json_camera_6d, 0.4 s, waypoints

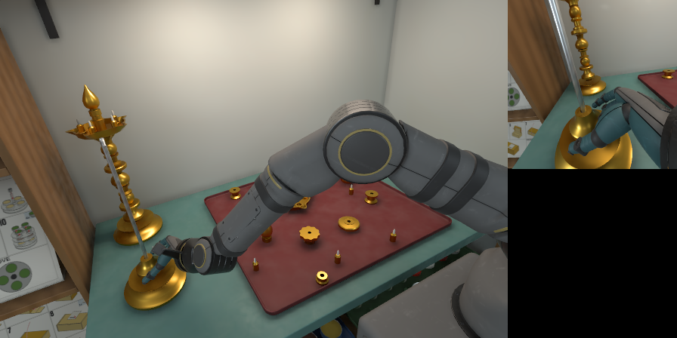R -230 214 620, -75 63 22, -12 -45 88, 48, tips 13 -2 105, 13 81 105, 5 36 62. Base. Camera 1378, -10 -88 -47
{"arm": {"position": [-0.230, 0.214, 0.620], "rotation": [-0.650, -0.635, -0.418, -0.124, -0.454, 0.882], "gripper": 0.048, "thumb": [0.013, -0.002, 0.105], "index": [0.013, 0.081, 0.105], "middle": [0.005, 0.036, 0.062]}, "base": [0.000, 0.000, 0.000]}

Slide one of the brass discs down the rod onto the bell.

{"arm": {"position": [-0.192, 0.176, 0.619], "rotation": [-0.656, -0.632, -0.412, -0.122, -0.450, 0.885], "gripper": 0.049, "thumb": [0.013, -0.002, 0.105], "index": [0.013, 0.081, 0.105], "middle": [0.005, 0.036, 0.062]}, "base": [0.000, 0.000, 0.000]}
